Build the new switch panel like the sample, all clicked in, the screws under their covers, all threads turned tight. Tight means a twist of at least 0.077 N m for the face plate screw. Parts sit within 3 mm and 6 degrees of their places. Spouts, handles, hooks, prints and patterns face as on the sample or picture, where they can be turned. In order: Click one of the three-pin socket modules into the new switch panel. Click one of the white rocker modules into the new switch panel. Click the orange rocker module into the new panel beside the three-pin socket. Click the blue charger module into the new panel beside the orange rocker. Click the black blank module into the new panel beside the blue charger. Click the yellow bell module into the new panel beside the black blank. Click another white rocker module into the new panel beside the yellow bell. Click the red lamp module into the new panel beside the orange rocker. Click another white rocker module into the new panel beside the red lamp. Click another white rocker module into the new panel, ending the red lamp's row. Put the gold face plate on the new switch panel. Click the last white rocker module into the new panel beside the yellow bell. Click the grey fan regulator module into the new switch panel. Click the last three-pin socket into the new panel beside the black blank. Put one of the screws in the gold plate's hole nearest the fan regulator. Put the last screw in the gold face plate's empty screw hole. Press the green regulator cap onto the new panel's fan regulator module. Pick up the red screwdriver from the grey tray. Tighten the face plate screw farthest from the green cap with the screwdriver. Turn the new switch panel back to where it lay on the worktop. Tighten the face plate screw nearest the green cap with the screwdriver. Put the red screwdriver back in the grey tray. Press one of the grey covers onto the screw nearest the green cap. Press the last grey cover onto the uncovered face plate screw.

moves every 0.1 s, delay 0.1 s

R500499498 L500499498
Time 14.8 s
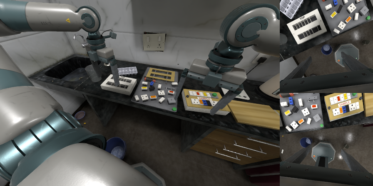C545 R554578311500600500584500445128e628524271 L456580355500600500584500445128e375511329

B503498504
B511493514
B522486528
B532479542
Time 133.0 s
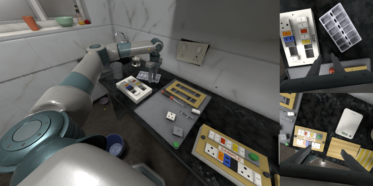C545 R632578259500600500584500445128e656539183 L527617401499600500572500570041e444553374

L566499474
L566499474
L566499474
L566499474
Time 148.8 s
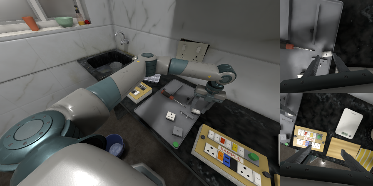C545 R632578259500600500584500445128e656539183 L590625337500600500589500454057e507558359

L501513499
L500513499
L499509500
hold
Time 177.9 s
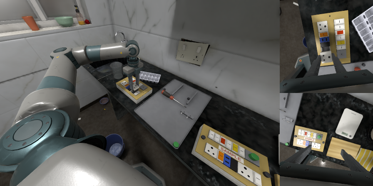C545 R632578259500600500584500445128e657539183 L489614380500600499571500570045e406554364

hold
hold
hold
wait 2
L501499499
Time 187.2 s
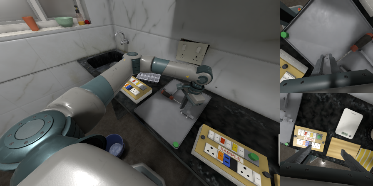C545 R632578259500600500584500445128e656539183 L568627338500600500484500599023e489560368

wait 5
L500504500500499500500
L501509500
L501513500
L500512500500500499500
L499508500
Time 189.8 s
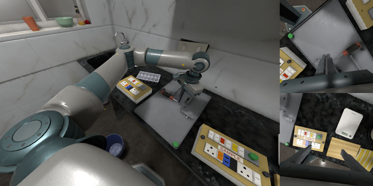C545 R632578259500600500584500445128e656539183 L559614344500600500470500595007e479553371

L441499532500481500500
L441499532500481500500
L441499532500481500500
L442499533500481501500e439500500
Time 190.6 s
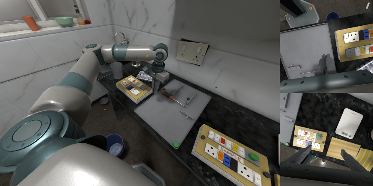C545 R632578259500600500584500445128e656540183 L524613364500600500434500575007e437553374

L458513523500484500500
L472515515500489501500
L485511507
hold
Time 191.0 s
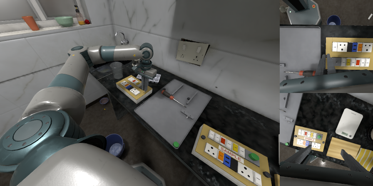C545 R632577259500600500584500445128e657539183 L507616374500600500419501559007e423555371

hold
hold
hold
L499499500
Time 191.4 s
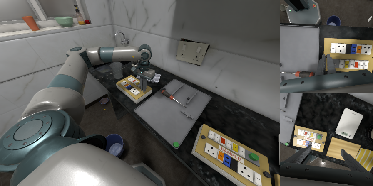C545 R632578259500600500584500445128e656539183 L506617375499600500418500557007e421555370

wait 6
L501501500
L502503501
L502505502
L502506502
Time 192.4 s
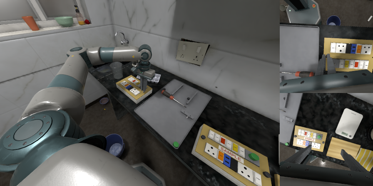C545 R632578259500600500584500445128e656539183 L506618375500600500418500557007e422555370

L501506501
L500505500
L499505499
L499504499
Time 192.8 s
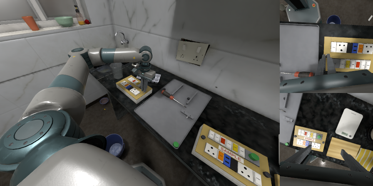C545 R632578259500600500584500445128e656539183 L507620376499600500418500557007e422556370

L499504499
L500504500
L500506500
L500508499
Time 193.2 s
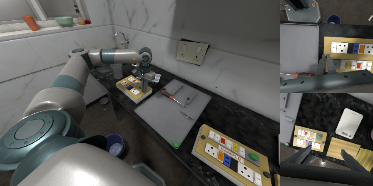C545 R632578259500600500584500445128e656539183 L507622376499600500418500557007e422557370

L499506499
L499503499
hold
hold
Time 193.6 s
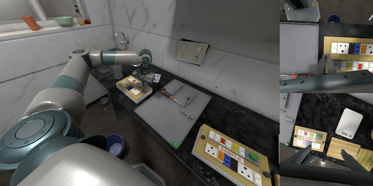C545 R632578259500600500584500445128e656539183 L507624376499600500418500557007e422558370

L499500499500521499500
L499500499500542499500e500498500
L499500499500559499500
L499500499500565500500
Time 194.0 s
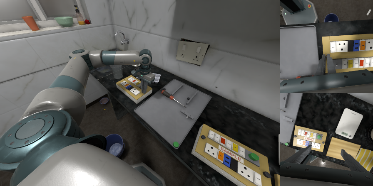C545 R632578259500600500584500445128e656539183 L507624376500600500425500566007e422558370

L499500499500567500500
L499500499500568500500
L499500499499568500500e500499500
L499500499499567500500
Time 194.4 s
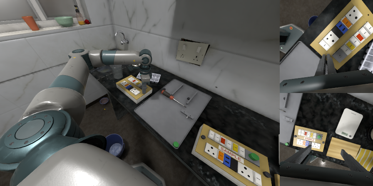C545 R632577259500600500584500445128e656539183 L507624376500600500498500600007e422558370

L499500499499567500500
L499500499499567500500
L499500499499567500500e502498501
L499500499500567500500
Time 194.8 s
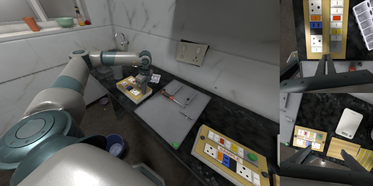C545 R632579259500600500584500445128e656540183 L507625376500600500569500573007e422559370

L499500499500567500500
L499500499500568500500
L499500499500568500500
L499500499500568500500e503497501
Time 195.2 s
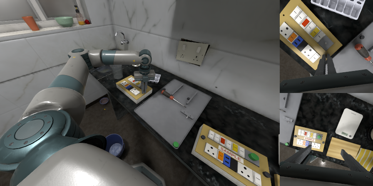C545 R632578259500600500584500445128e656539183 L507624376500600500600500504007e422557370

Re500499501 L499500499500567500500
L499500500500564500500
L499500500500546500500
hold
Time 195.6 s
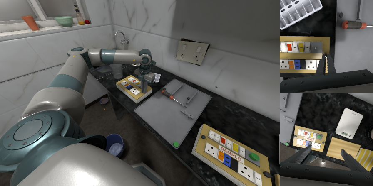C545 R632577259500600500584500445128e656539183 L507624376500600500575500433007e422556370

L499500499500509500500
hold
hold
hold
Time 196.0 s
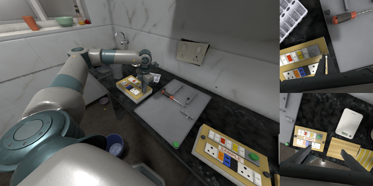C545 R632578259500600500584500445128e656539183 L507624376500600500558500419007e422556371

L499499499
hold
hold
L499499499500500500510
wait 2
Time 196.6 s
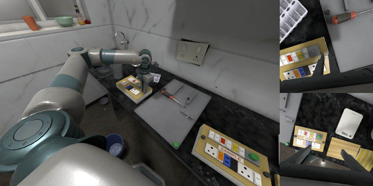C545 R632578259500600500584500445128e656539183 L507624376500600500558500418017e422556370

L499499500
L500497500
L502486498
L507475494500500500506
L523475484
L538483473
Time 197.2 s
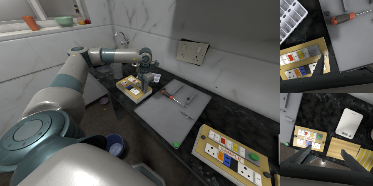C545 R632578259500600500584500445128e656539183 L507622375500600500558500418018e423554371

L551492465
L555497462
L556499461
L556499461
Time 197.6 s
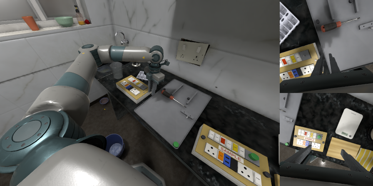C545 R632578259500600500584500445128e656539183 L522616366500600500558500418023e438553374

L556499461e564497500
L556499461e566498497
L555499461e564499494
L556499461e566501490
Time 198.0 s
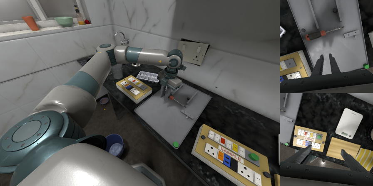C545 R632578259500600500584500445128e656539183 L541616353499600500558500418023e459552374

L555500461e564500487
L555502461
L553508462
L550516465
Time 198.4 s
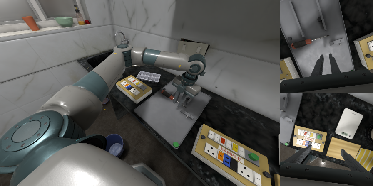C545 R632578259500600500584500445128e656539183 L560617340499600500558500418023e481552370

L538526473
L524531483
L510524492
L503513496
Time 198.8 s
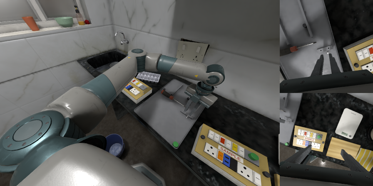C545 R632578259500600500584500445128e656539183 L573622331499600500558500418023e496556365

hold
hold
hold
hold
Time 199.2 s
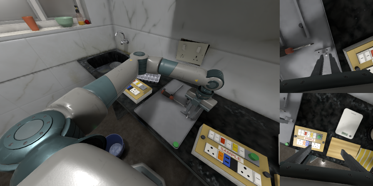C545 R632578259500600500584500445128e656539183 L575627329500600500558500418023e497559364

hold
hold
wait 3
L498504500
L498508501501499499500
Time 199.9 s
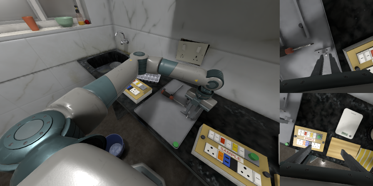C545 R632578259500600500584500445128e656539183 L575627329500600500558500418023e497559364

L498511500
L498510500
L499507499
L499503500500500500500
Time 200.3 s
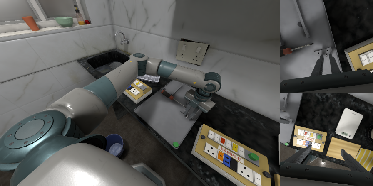C545 R632578259500600500584500445128e656539183 L575631330500600500558500419023e497561364

hold
L499499500500500500477
hold
hold
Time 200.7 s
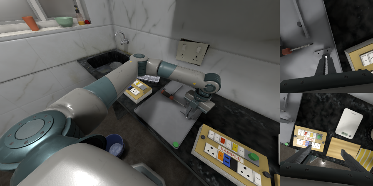C545 R632578259500600500584500445128e656539183 L575632330500600500558500419007e497561364

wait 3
L499496499
L499483499
L497466500499498500500
L492454505499486500500
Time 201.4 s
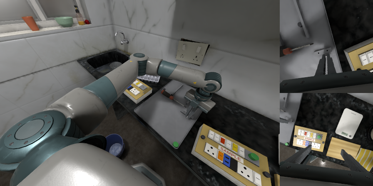C545 R632578259500600500584500445128e656539183 L575629329500600500558500419007e497560364

L483451512499471501500
L469462523500456500500
L456476533500448501500
L448489540500444500500
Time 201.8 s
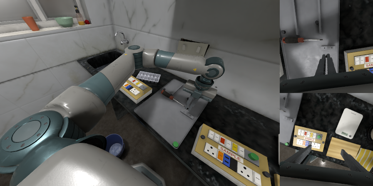C545 R632578259500600500584500445128e656539183 L569615335500600500582500443007e492552367

L444495543500444500500
L443498544500444500500
L443499544500444501500
L443499544500444501500e437499508
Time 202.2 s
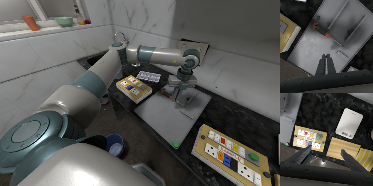C545 R632578259500600500584500445128e656539183 L551613349501600500600499504007e472551373

Re500499502 L443499544500444501500e438497505
L443499544500444500500e438496501
L443500543500444500500
L443499544500443500500
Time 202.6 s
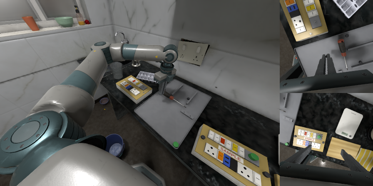C545 R632578259500600500584500445128e656538183 L533613364500600500577500564007e451550375

L443499544500443501500
L443499544500443501500
L443499544500443501500
L443499544501443500500
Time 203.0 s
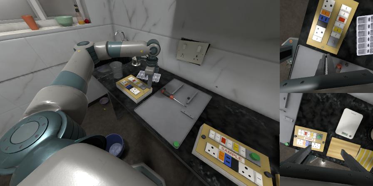C545 R632576259500600500584500445128e656538183 L514612378500600499522501598007e432549373

L443500544501443500500e458498488
L443500544501443500500
L444499543500443501500
L443500543500443501500
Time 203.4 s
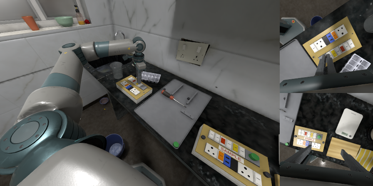C545 R632578259500600500584500445128e656539183 L496613393500600499457501590007e416550368

L444500543500443501500
L444500543501443501500
L447502541501444501500
L455508534501447501500
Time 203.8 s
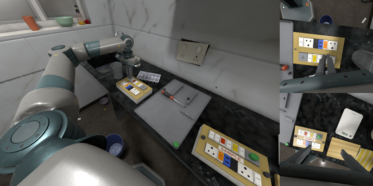C545 R632578259500600500584500445128e656539183 L477613408500600499410501544007e406551364

L466514526501454501500
L480513515501469500500
hold
L497502501
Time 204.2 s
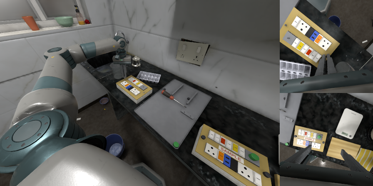C545 R632578259500600500584500445128e657539183 L467618416500600499400500497007e402553362

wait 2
L500499499
hold
L502499499
hold
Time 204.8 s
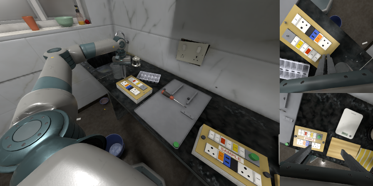C545 R632578259500600500584500445128e656539183 L466618417500600500400500495007e401553362

hold
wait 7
L499501500
L498503501
L498505502
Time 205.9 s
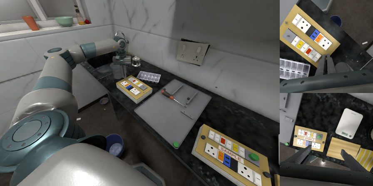C545 R632578259500600500584500445128e656539183 L467618417500600500400500495007e401553362

L498505501
L499505500
L499505499e502499502
L500505499
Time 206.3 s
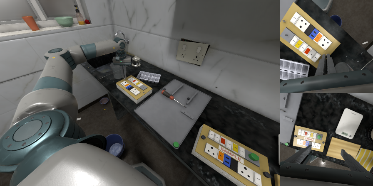C545 R632578259500600500584500445128e656539183 L466620418500600499400500495007e401554362

L500504499
L500506499
L500507499
L500506499
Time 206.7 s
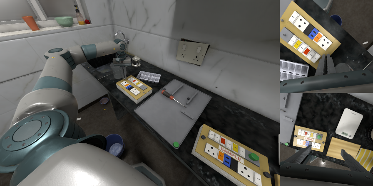C545 R632578259500600500584500445128e656539183 L466622418500600500400500495007e401554362

hold
hold
hold
L500499499500521500500
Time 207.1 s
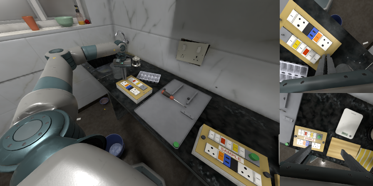C545 R632578259500600500584500445128e656539183 L466624418500600500400500495007e402554362

L500499499501543500500
L500499499501560500500
L500499499500565500500
L500499499500566500500e503498502
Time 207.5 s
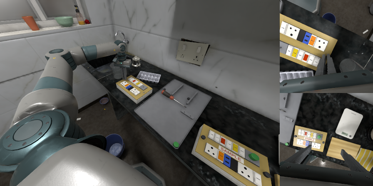C545 R632578259500600500584500445128e656539183 L466624418500600500405500532007e402555362

L500499499500567500500
L500499499500567500500
L500499499500567500500
L500499500500567499500
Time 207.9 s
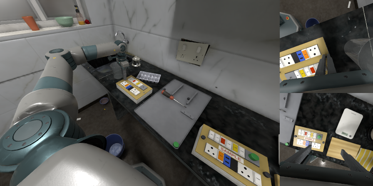C545 R632578259500600500584500445128e656539183 L466624418500600500454500589007e402554362

L500499500500568500500
L500499500500568500500e503499502
L500499500500568500500
L500499500500567500500
